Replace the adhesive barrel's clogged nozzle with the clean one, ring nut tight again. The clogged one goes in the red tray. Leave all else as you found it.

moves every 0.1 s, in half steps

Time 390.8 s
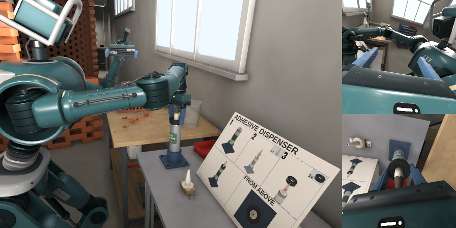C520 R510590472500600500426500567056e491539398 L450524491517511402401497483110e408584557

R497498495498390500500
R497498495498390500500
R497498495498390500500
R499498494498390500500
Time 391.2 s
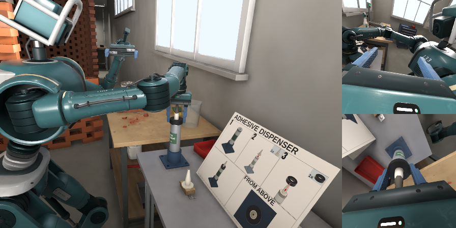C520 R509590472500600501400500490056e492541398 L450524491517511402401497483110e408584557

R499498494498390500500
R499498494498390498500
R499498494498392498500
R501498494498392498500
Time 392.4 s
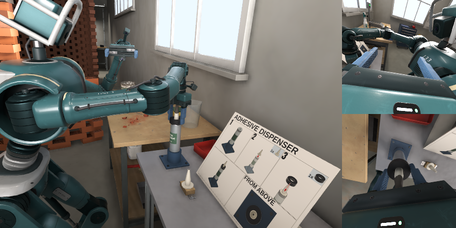C520 R509590472500600500583500444056e492543398 L450524491517511402401497483110e408584557

hold
R500496498500496500500
hold
hold
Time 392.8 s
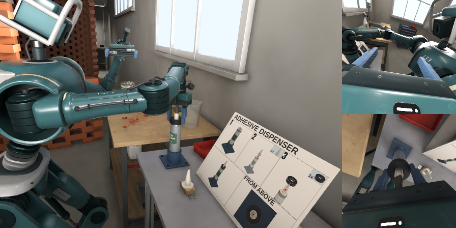C520 R509590472500600500588500453056e492543398 L450524491517511402401498483110e408584557

R500500500
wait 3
R500498498500508500510
R498498498500522500500
R498498500500556500500
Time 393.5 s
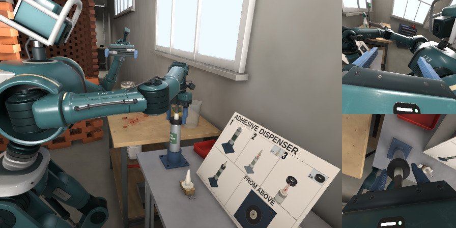C520 R509590472500600500584500446066e492543398 L450524491517511402401497483110e408584557

R500500500500590500500
R500500500500606500500
R500500500500610500500
R500500500500610500500
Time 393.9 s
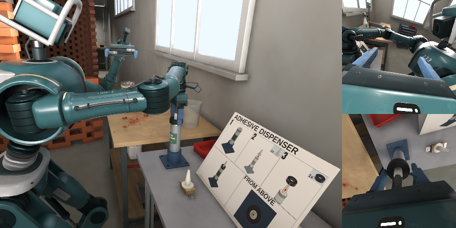C520 R509590472500600500526500403066e492542398 L450524491517511402401497483110e408584557

R500502500500608500500
R500502500500608500500
R500500502502610500500
R500500502502610500500
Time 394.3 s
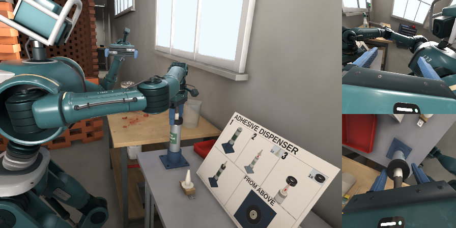C520 R509590472500600500447500415066e492542398 L450524491517511402401497483110e408584557

R500500500500610500500
R500500498500610500500
R500500500500608500500
R500500500500608500500
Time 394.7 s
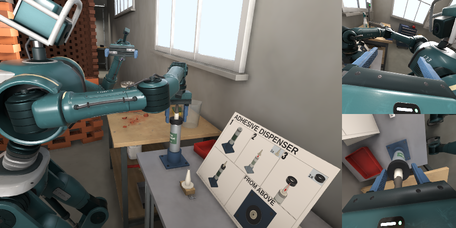C520 R509590472500600500402500481066e492541398 L450524491517511402401497483110e408584557

R500500500500608500500
R498502500502610500500
R500502500502610500500
R500500500500608502500
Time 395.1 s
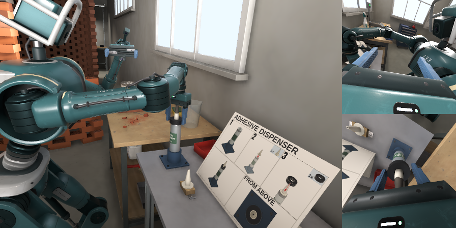C520 R509590472500600500420500559066e492541398 L450524491517511402401497483110e408584557

R500500500500608502500
R500500500500610500500
R500500500500610500500
R500500500500608500500
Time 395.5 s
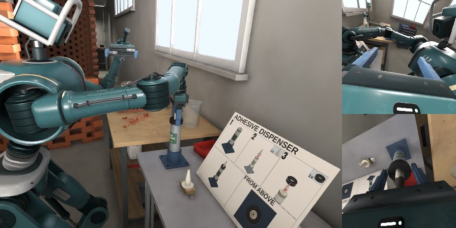C520 R509590472500600500489500599066e492540398 L450524491517511402401497483110e408584557

R500500500500602500479
R500500500500566500500
R500500500500518500500
R500500498498460500500
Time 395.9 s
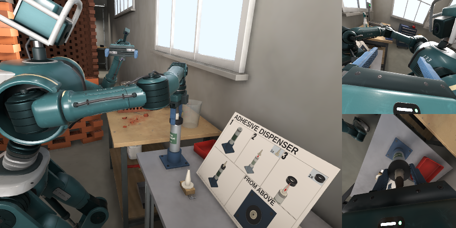C520 R509590472500600500536500593056e491539398 L450524491517511402401497483110e408584557

R501500496498412500500
R500500498498392500500
R500500498498388500500
R500500498498388500500
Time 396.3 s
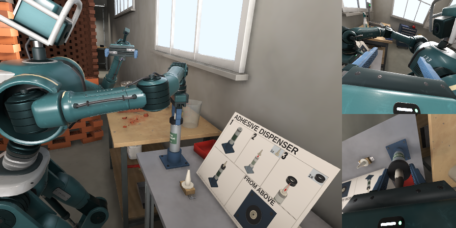C520 R509590472500600500465500594055e492540398 L450524491517511402401497483110e408584557

R500500498498388500500
R500498498498388498500
R500498500500388498500
R500498500500388498500
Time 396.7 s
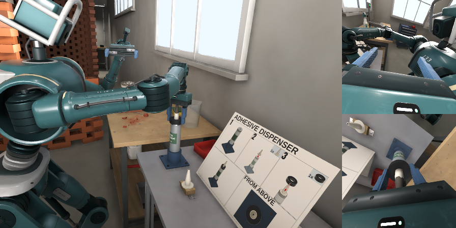C520 R509590472499600500407499536055e492541398 L450524491517511402401497483110e408584557

R498498500500388498500
R498498502500388498500
R498498502500388498500
R496498501500388498500
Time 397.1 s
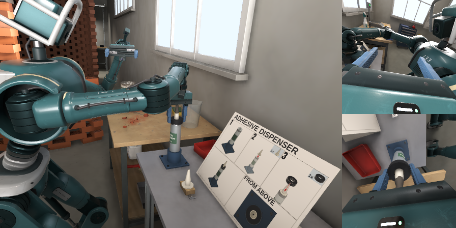C520 R510590472499600499411499455055e492542399 L451524491517511402401497483110e408584557

R496498501500388498500
R496498501500388498500
R494496499502388498500
R494496499502388500500
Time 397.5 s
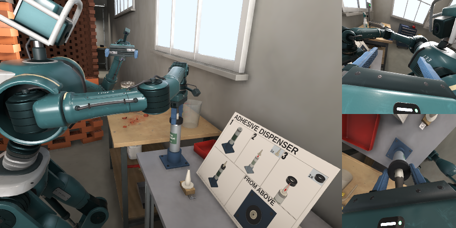C520 R510590472500600499464499407055e492543399 L451524491517511402401497483110e408584557

R494496499502388500500
R494496499502388500500
R495496497502388500500
R495496497500388500500
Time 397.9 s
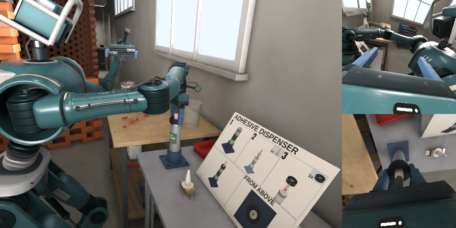C520 R510590472500600500554499416055e492543399 L451524491517511402401497483110e408584557

R495496497500396502500
R495496495500434502500
hold
R495496495500496502500
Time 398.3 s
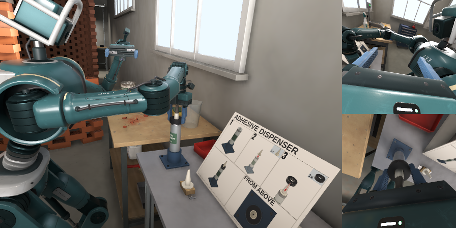C520 R510590473500600500588500452055e492543399 L450524491517511402401497483110e408584557

hold
R498498498500500500500
hold
hold
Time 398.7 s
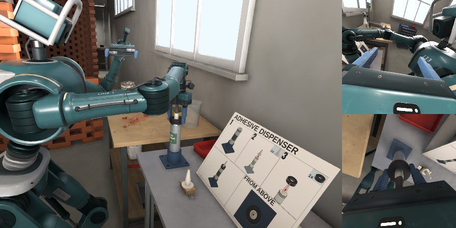C520 R510590473501600500588500453055e492543399 L450524491517511402401497483110e408584557

hold
R500500500500500500500
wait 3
R500500498500502500511
R497498497500508500500
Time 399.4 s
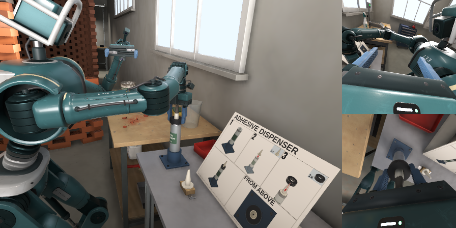C520 R510590473501600500588500453057e492543399 L450524491517511402401497483110e408584557

R495496495500522502500
R497496497500558502500
R500500498500592500500
R500502500500606500500
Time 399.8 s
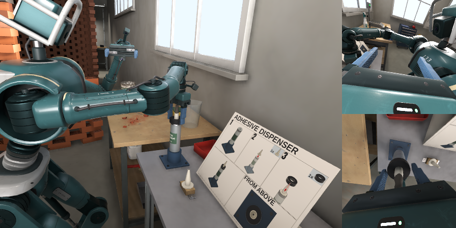C520 R509589472500600500562500421066e492543398 L450524491517511402401497483110e408584557

R500500500500608500500
R500500500500608500500
R500502500500610500500
R500502500502610500500
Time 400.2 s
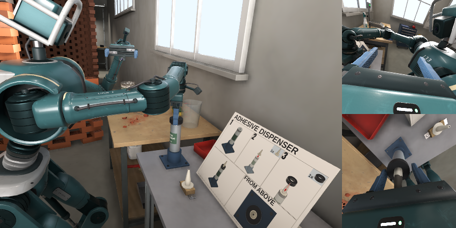C520 R509590472500600499485499401066e492543399 L450524491517511402401497483110e408584557

R500500500502608500500
R500500500500608500500
R500500500500610500500
R500500500500610500500
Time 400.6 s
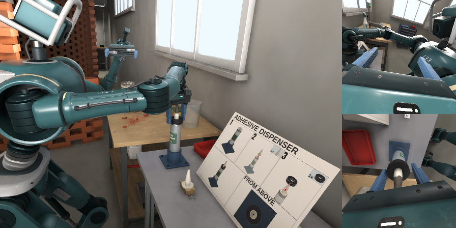C520 R509590472500600500417500444066e492542398 L450524491517511402401497483110e408584557

R500500500500608500500
R500500500500608500500
R500500500500610500500
R500500500500610500500
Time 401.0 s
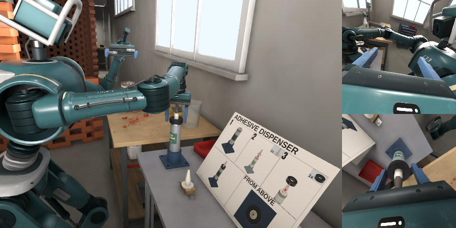C520 R509590472500600499402500522066e492542398 L450524491517511402401497483110e408584557

R500500500502610500500
R500500500502608500500
R500502500500608500500
R500502500500610500500
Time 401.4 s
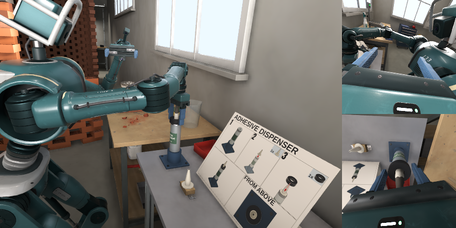C520 R509590472500600500450500586066e492541398 L450524491517511402401497483110e408584557

R500500502500610500500
R500500500500608502500
R500500500500602502479
R500500500500566500500
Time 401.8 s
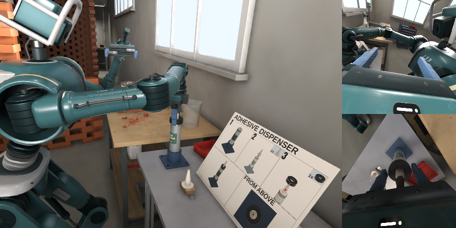C520 R509590472500600500527500596066e492540398 L450524491517511402401497483110e408584557

R500500500500518500500
R500500500500460500500
R500500500500412500500
R500500500500392500500
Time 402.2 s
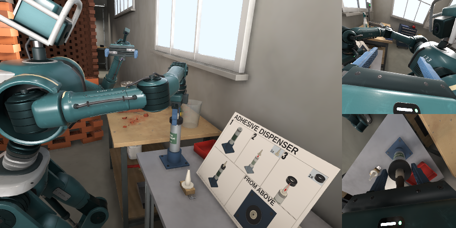C520 R509590472500600500505500600060e492541398 L450524491517511402401497483110e408584557

R500500500500390498500
R500500498500390498500
R500500498498388500500
R500498500498388500500
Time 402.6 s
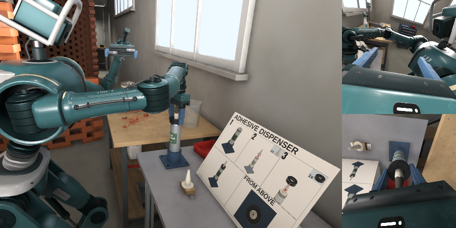C520 R509590472500600500429500571055e492541398 L450524491517511402401497483110e408584557

R500498500500388500500
R500498500500388498500
R498498500500388498500
R498498502500388498500
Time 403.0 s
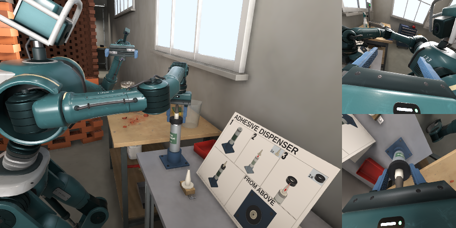C520 R509590472499600500400499495055e492542398 L450524491517511402401497483110e408584557

R498498502500388498500
R496498501500388498500
R496498501500388498500
R496496501500388500500
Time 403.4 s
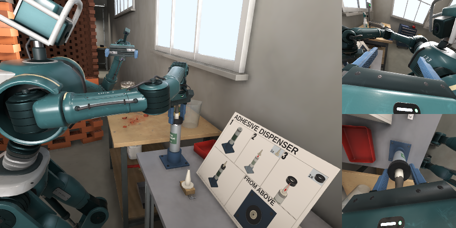C520 R510590472500600500437500423055e492543399 L451524491517511402401497483110e408584557

R494496499500388500500
R494496499500388500500
R494496499500388502500
R494496499500388502500
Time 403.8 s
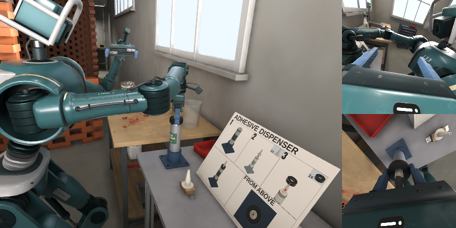C520 R510590472500600500515500401055e492543399 L451524491517511402401497483110e408584557

R495496497500388502500
R493496496500388502500
R495496495498396500500
R495496495498434500500
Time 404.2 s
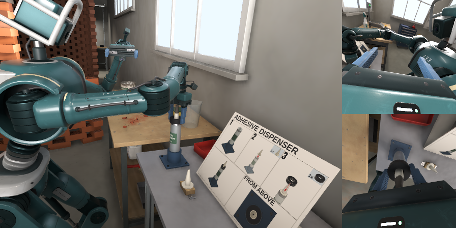C520 R510590473500600500582500443055e492544399 L451524491517511402401497483110e408584557

hold
hold
hold
R498498498500500500500
hold
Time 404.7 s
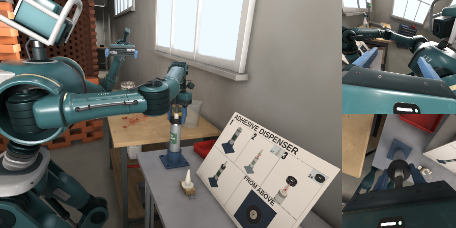C520 R510590473500600501588500453055e492544399 L450524491517511402401497483110e408584557

hold
hold
R500500500500500500500
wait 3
R498498498500508500511
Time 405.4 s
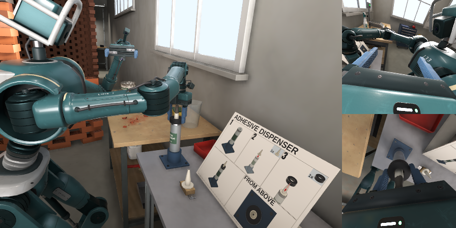C520 R510590473500600500588500453055e492544399 L450524491517511402401497483110e408584557

R497496495498524502500
R497496495500558502500
R498500500500590500500
R500502500500604500500
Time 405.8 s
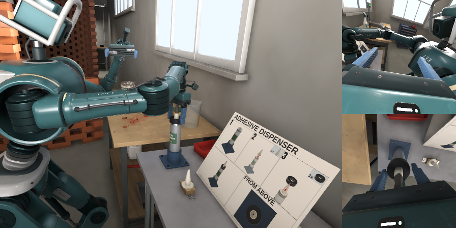C520 R509589472500600500562500422066e492543398 L450524491517511402401497483110e408584557

R500500500500608500500
R500500500500608500500
R500500500500608500500
R500502500500608500500
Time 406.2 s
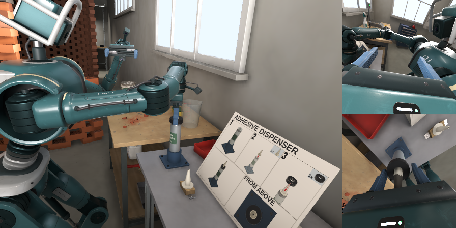C520 R509589472500600499486499401066e492543399 L450524491517511402401497483110e408584557

R500502500502608500500
R500500500502608500500
R500500500500608500500
R500500500500608500500
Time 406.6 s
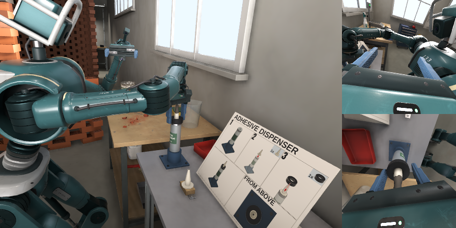C520 R509589472500600500418500442066e492543398 L450524491517511402401497483110e408584557

R500502500500608500500
R500500500500608500500
R500500500500608500500
R500500500502608500500
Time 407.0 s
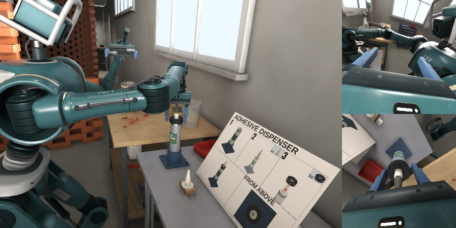C520 R509590472500600499402500520066e492542398 L450524491517511402401497483110e408584557

R500500500502608500500
R500500500500608500500
R500500500500610500500
R500502500500608500500
